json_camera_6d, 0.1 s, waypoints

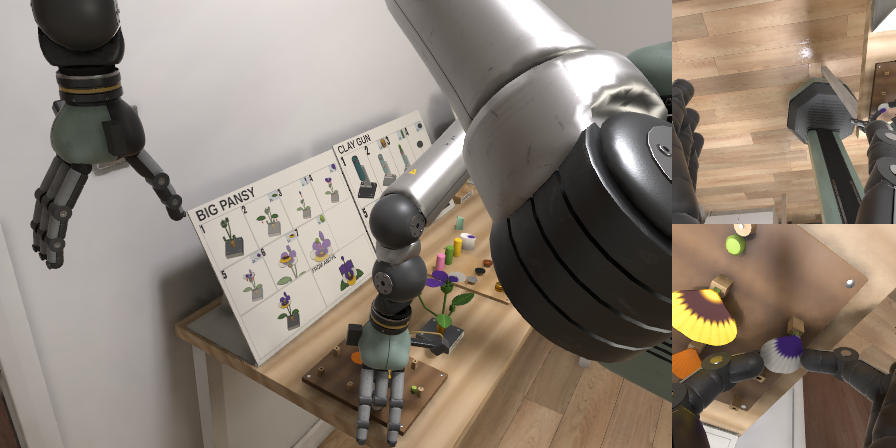R 59 271 875, -13 86 50, 1 50 -86, 25, tips 0 -24 129, 23 89 139, 0 19 130, -23 91 138. L -253 2 622, -3 89 45, 74 -29 61, 126, tips 0 76 145, 23 -74 147, 0 -74 147, -23 -74 147. Base. Camera 667, 3 -89 -45
{"right": {"position": [0.059, 0.271, 0.875], "rotation": [0.992, 0.105, 0.074, 0.011, 0.503, -0.864], "gripper": 0.025, "thumb": [0.000, -0.024, 0.129], "index": [0.023, 0.089, 0.139], "middle": [0.000, 0.019, 0.130], "ring": [-0.023, 0.091, 0.138]}, "left": {"position": [-0.253, 0.002, 0.622], "rotation": [-0.673, -0.348, 0.653, 0.740, -0.285, 0.610], "gripper": 0.126, "thumb": [0.000, 0.076, 0.145], "index": [0.023, -0.074, 0.147], "middle": [0.000, -0.074, 0.147], "ring": [-0.023, -0.074, 0.147]}, "base": [0.000, 0.000, 0.000]}

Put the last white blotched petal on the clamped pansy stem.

{"right": {"position": [0.059, 0.267, 0.873], "rotation": [0.992, 0.101, 0.074, 0.014, 0.500, -0.866], "gripper": 0.010, "thumb": [0.000, -0.022, 0.128], "index": [0.023, 0.088, 0.140], "middle": [0.000, 0.015, 0.129], "ring": [-0.023, 0.091, 0.138]}, "left": {"position": [-0.253, 0.002, 0.622], "rotation": [-0.672, -0.349, 0.652, 0.740, -0.285, 0.610], "gripper": 0.126, "thumb": [0.000, 0.076, 0.145], "index": [0.023, -0.074, 0.147], "middle": [0.000, -0.074, 0.147], "ring": [-0.023, -0.074, 0.147]}, "base": [0.000, 0.000, 0.001]}
